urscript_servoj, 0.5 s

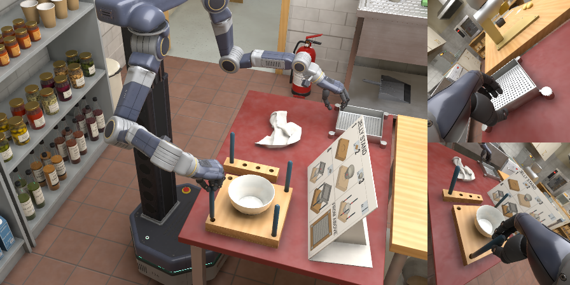R joints 81 48 -52 77 82 -98 -73, 422 -423 195, 7 10 -99, 56 82 12, 5, tips 15 36 124, 25 60 126, 6 53 125, -10 43 56, -22 42 51. L joints 42 19 -36 81 6 -45 7, 593 314 85, 26 5 -97, -95 -18 -26, 32, tips 15 -23 124, 21 -71 125, 5 -70 125, -12 -71 121, -28 -73 109. Torso joints 730. Base. Camera 916 -1296 1205, -37 67 -64, 88 48 0
servoj([1.4120, 0.8426, -0.9021, 1.3456, 1.4322, -1.7075, -1.2679]) # right
rq_move(242) # right
set_thumb([0.015, 0.036, 0.124]) # right
set_index([0.025, 0.060, 0.126]) # right
set_middle([0.006, 0.053, 0.125]) # right
set_ring([-0.010, 0.043, 0.056]) # right
set_little([-0.022, 0.042, 0.051]) # right
servoj([0.7321, 0.3271, -0.6328, 1.4210, 0.0976, -0.7773, 0.1218]) # left
rq_move(170) # left
set_thumb([0.015, -0.023, 0.124]) # left
set_index([0.021, -0.071, 0.125]) # left
set_middle([0.005, -0.070, 0.125]) # left
set_ring([-0.012, -0.071, 0.121]) # left
set_little([-0.028, -0.073, 0.109]) # left
set_torso([0.730])
set_base([0.000, 0.000, 0.0000])

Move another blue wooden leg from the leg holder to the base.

servoj([1.4091, 0.8306, -0.9046, 1.3289, 1.4244, -1.6971, -1.2879]) # right
rq_move(255) # right
set_thumb([0.016, 0.051, 0.119]) # right
set_index([0.022, 0.048, 0.121]) # right
set_middle([0.006, 0.050, 0.123]) # right
set_ring([-0.011, 0.042, 0.056]) # right
set_little([-0.021, 0.042, 0.051]) # right
rq_move(171) # left
set_thumb([0.015, -0.024, 0.124]) # left
set_ring([-0.012, -0.070, 0.121]) # left
set_little([-0.028, -0.072, 0.109]) # left
